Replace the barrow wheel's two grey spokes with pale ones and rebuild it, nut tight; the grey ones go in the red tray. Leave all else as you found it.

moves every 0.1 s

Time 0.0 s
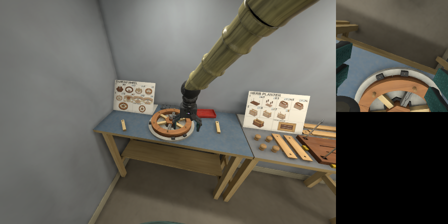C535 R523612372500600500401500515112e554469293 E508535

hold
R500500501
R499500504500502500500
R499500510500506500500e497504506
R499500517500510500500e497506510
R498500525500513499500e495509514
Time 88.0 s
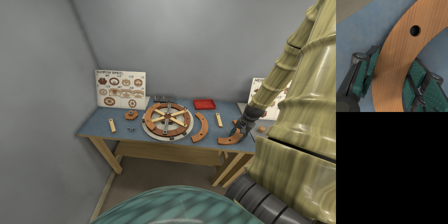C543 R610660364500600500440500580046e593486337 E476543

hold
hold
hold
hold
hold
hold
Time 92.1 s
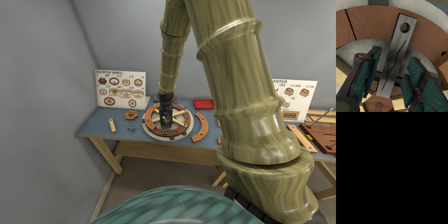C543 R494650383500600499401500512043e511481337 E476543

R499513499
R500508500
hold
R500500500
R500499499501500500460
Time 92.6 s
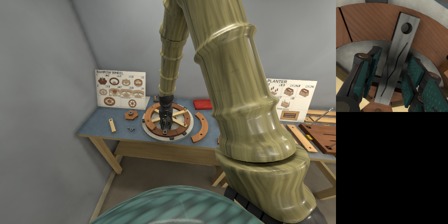C543 R494653383500600500401500512042e509484340 E476543

R499500499500500500460
R499500500500500500462
hold
hold
hold
R500489500
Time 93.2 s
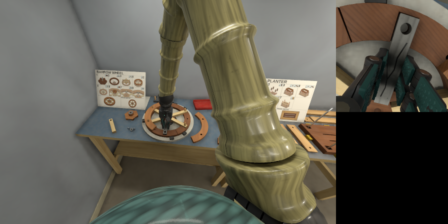C543 R494653383500600500401500512023e509484340 E476543

R500477500
R500461499
R501450499
R502448501500497499500
R506455505500493499500
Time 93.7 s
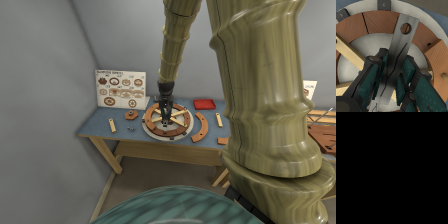C543 R495629384500600501400500509023e515470325 E476543

R520469518500486500500
R535482531500480500500
R545493540501476500500
R548499542502474499500
R548500542502473499500
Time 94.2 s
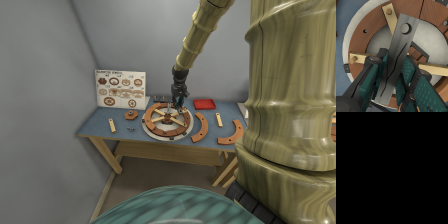C543 R516622402499600502405500468023e538469329 E476543

R548500542502472498500
R549502543503472498500
R548503543503471499500
R548504543503471499500
R549506543503471498500
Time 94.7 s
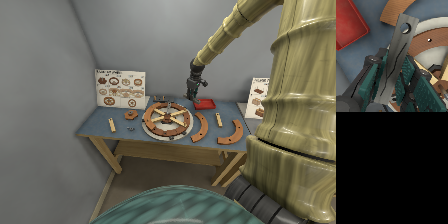C543 R543624425499600506435504424023e569480340 E476543

R548509542502471497500
R547512542502471497500e550536516
R546517542503472498500
R544523539503473498500
R537532534503475498500
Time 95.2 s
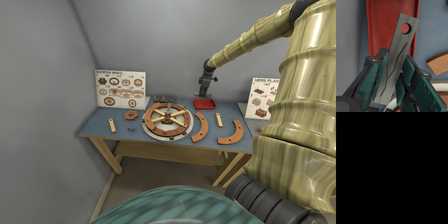C543 R568633447499600508482508402023e595501349 E476543

R528539526503477498500
R515537515503483498500
R505528506502489499500
R499513500
R497502499
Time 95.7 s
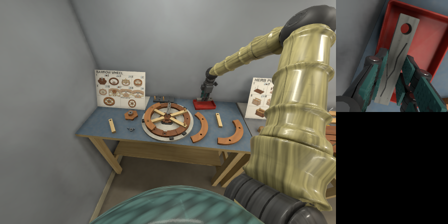C543 R574648452499599510505510401023e601515356 E476543

R497498499
hold
hold
hold
R499508500
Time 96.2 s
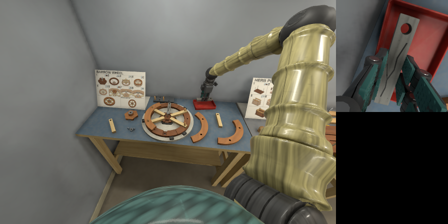C543 R574648453499599510505511401023e601515356 E476543

R499515500
R499518500
R499515500
R500513498
R499511499
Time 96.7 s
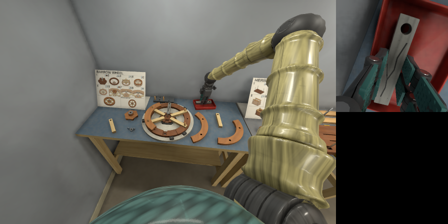C543 R574657453499599510505510401023e600520359 E476543

R499507499
hold
hold
R500502499500500499510
R500502499500500499505
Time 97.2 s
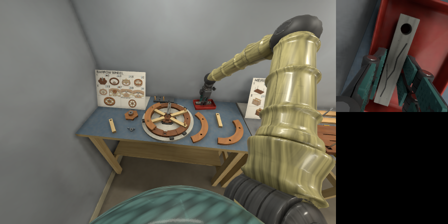C543 R574659453500599511505511401033e600521360 E476543

hold
hold
hold
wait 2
R500499500
hold
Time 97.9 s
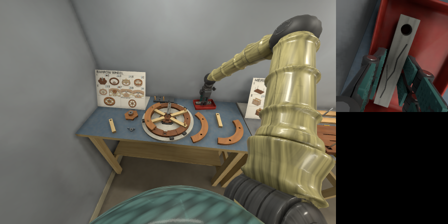C543 R574659453500599511505511401028e599521360 E476543

R500498500
hold
R499498499
R499499499
hold
R500497500
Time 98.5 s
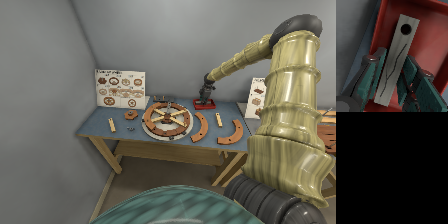C543 R574658453500599511505511401028e599520360 E476543

R500484499
R499469499e507485488
R494458497
R486457495500500500514
R468468489
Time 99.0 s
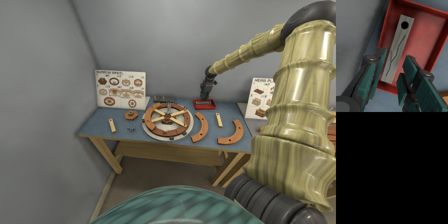C543 R572642452499599511505511401029e601512354 E476543

R451482482
R441492478
R438496477e463481503
R438498476e463484503
R438500476
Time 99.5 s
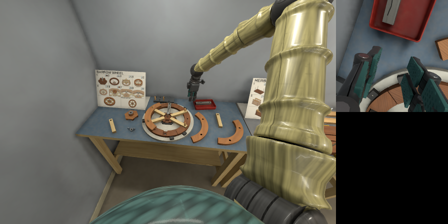C543 R542637441500599511505511401042e582500355 E476543

R438500477
R438499478
R438499477
R439499477
R439499477
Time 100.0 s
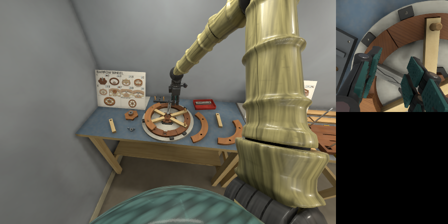C543 R508637429500599511505511401042e556493355 E476543

R439500477e458495498
R438500477
R438499478500499500500
R439499478500494500500
R438500477499487499500
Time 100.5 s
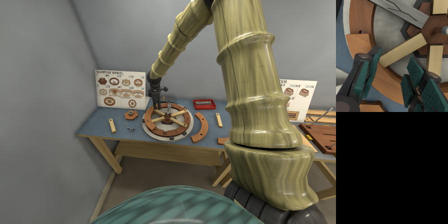C543 R474637417500599511509511401042e531491353 E476543

R439500477498475498500
R439500477498462497500
R439500478498455497500
R439500477497451497500
R439500477497449497500
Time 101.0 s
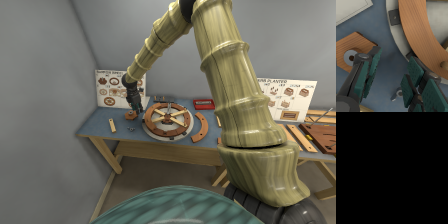C543 R441637404500600507571505430042e519499358 E476543

R438500478497448498500e484532518
R438500478497449499500e481534517
R439501477498450499500e475534513
R441505478498452499500
R447511480498457500500
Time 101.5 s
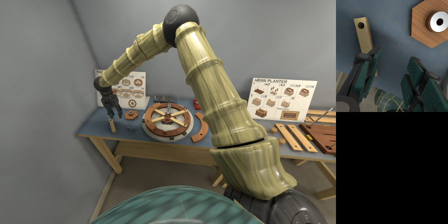C543 R407638392501600502599499517042e506517365 E476543

R465518487498468501500
R484522494499480501500
R497515498500491501500
hold
R500499500500500500500
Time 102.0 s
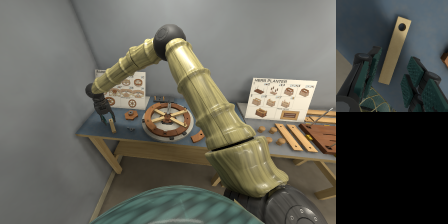C543 R398645388500600500587500549042e500527367 E476543

hold
hold
hold
hold
R501510500
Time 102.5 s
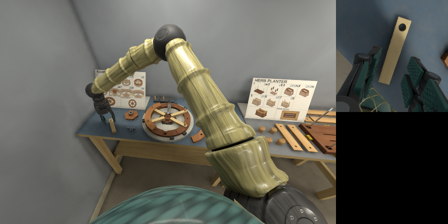C543 R398645389500600500587500549042e499527367 E476543

R501521500500501500500
R501526500
R500523500
R500519499e497513504
R500513499
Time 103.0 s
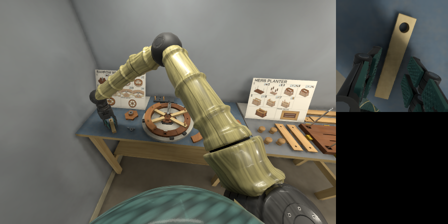C543 R398657389500600500588500548042e497533369 E476543

R500507499
R500503499
hold
R500500500500500500460
R500500500500500500460
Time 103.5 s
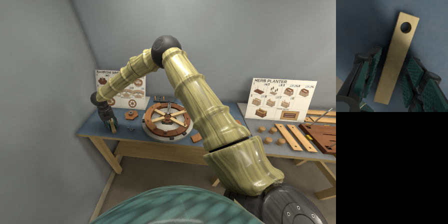C543 R398659389500600500588500548040e497535369 E476543

R500500500500500500460
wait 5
R500500499
hold
hold
hold
R500490500
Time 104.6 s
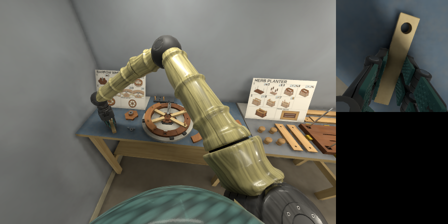C543 R398659388500600500588500548023e497535369 E476543

R500477500
R500463500500504500500
R502455499500509500500
R512455499500522500500e517466491
R524461499500535500500
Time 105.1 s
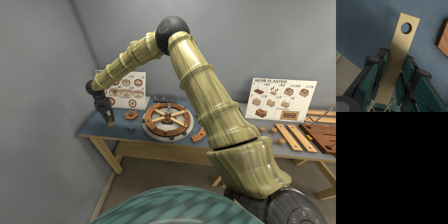C543 R402638388499600501597500526023e502521366 E476543

R535470499500542500500
R541477498499545500500
R544484498499548500500
R546488498499550499500
R547492498499551499500
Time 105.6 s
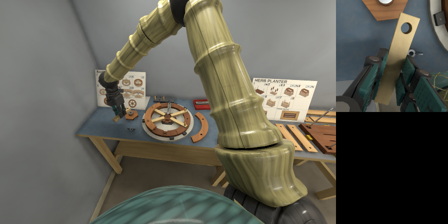C543 R424628387499600500581501442023e513499356 E476543

R546493498500552499500
R547495498500553499500e508468473
R547496497500553499500
R547498498500553499500
R547498498500554500500
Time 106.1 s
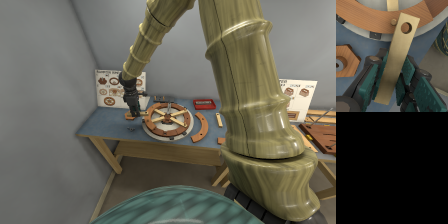C543 R450627386499600500494500400023e517482341 E476543

R547499497500553500500
R547499498500552499500
R546499498500551499500
R546500498500550499500
R547500497500548500500
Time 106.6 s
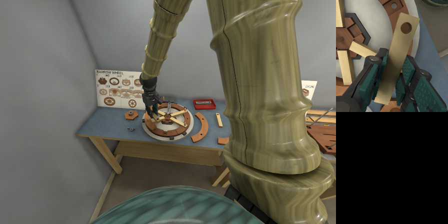C543 R476627384500600500414500449023e516471327 E476543

R546502497500545500500
R544508498499543499500
R539515498499538499500
R523530499500525499500
R509541500501512499500
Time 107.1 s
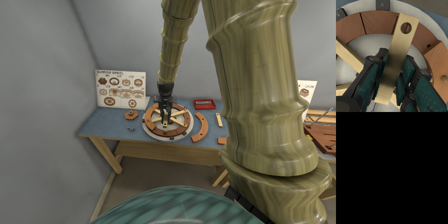C543 R494636384500600500401500511023e513472327 E476543

R501539500
R499529499500500500500
R499515499
R500504499
hold
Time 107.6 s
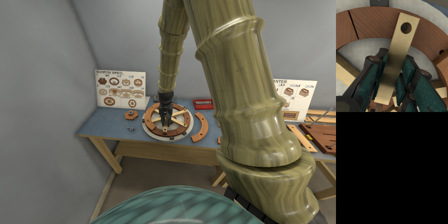C543 R494647383500600500401500513023e509480335 E476543

hold
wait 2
R500501500
R499502500500501500500
R499503501
R499504500
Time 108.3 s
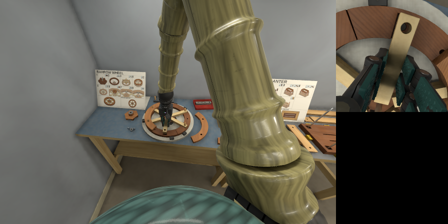C543 R494648383500600500401500513023e509480336 E476543

R500505500
R500506500
R500506500
R500505499
R500505499
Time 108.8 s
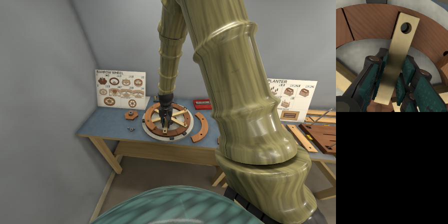C543 R494651383500600500401500513023e508482338 E476543

R500505500
R499505500
R499503500
hold
hold
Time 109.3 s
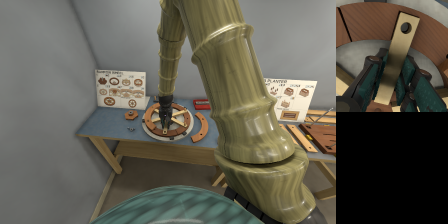C543 R494653383500600500401500513023e507484340 E476543

hold
hold
hold
hold
hold
R500500500500500500511
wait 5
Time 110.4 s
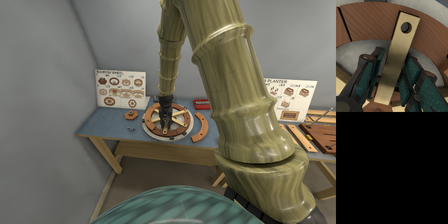C543 R494653383500600500401500513034e508484340 E476543

R500486500
R500471502
R501460512
R503458526500500500508
R505467542
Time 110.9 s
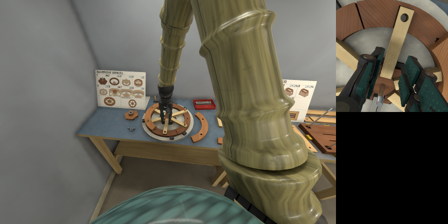C543 R495638389500600500401500513035e512476332 E476543

R507478553
R507489558
R508495559
R507503555
R506511547
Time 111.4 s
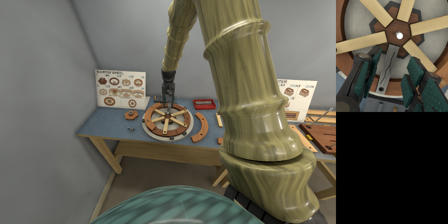C543 R499632419500600499401500513042e517483342 E476543

R503518529
R501521512
R500514502
hold
hold
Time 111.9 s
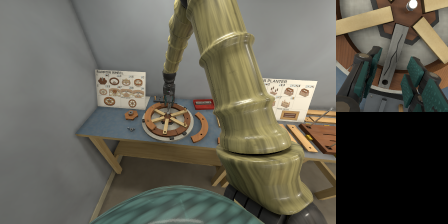C543 R500639427500600500401500513042e517490350 E476543

hold
hold
R499511499500499500500
R499521499
R499526500
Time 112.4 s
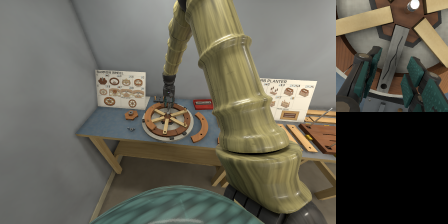C543 R500643427500600500401500512042e516493352 E476543

R499524500
R500519499501500500500
R500512500
R500507500
hold
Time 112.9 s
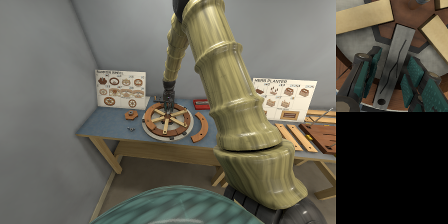C543 R499653427500600500401500512042e515499356 E476543

hold
R499499499500500500460
R499500499500500500460
R500500500500500500460
R500500500500500500474
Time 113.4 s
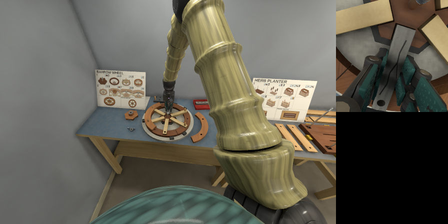C543 R499653427500600500401500512023e515499356 E476543

hold
hold
hold
hold
R500489500
R500477500
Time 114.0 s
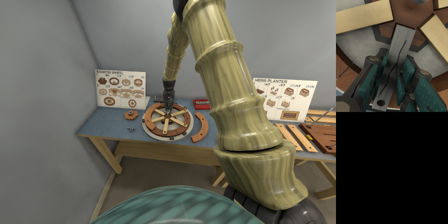C543 R499650427500600500401500512023e515498355 E476543

R500461499
R500450499
R503448500500503500500
R509455501499508500500
R527469506499516500500
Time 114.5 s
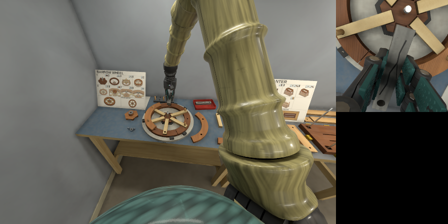C543 R502626427500600500402500521023e518484344 E476543

R546484510500522500500
R557494513500526500500
R562500513500527500500
R562503514500529499500
R562505514500530499500
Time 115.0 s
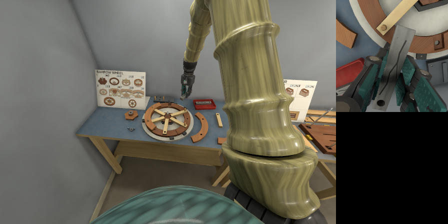C543 R534624434499600500425500566023e527484346 E476543

R561507513500530499500
R561511513500529499500
R560516513501529499500
R557523512501528500500
R548533511501527500500
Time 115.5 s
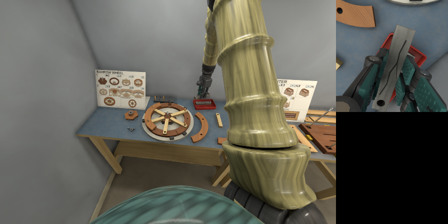C543 R567633441499600500470500595023e536493355 E476543

R538540508500524499500
R522537505500518499500
R507529502501512499500
R500515499501506499500
hold
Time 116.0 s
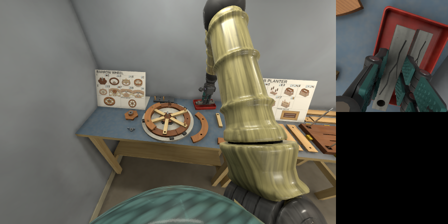C543 R575648443500600500495500600023e539506365 E476543

hold
hold
R500508499
R500516498
R500518499
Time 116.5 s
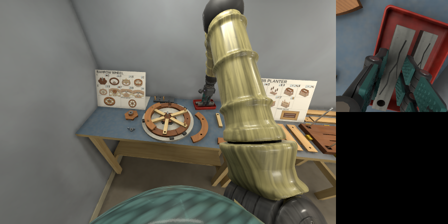C543 R575653442500600500495500600023e539508366 E476543

R500515500
R499513499
R499512499
R499507500
R500502500
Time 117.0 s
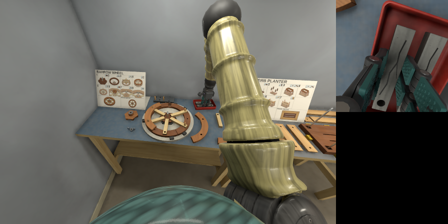C543 R575659443500600500495500600023e540512369 E476543

hold
hold
R500500500
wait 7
R500500500500500500510
R500500500500500500505
hold
R499499499
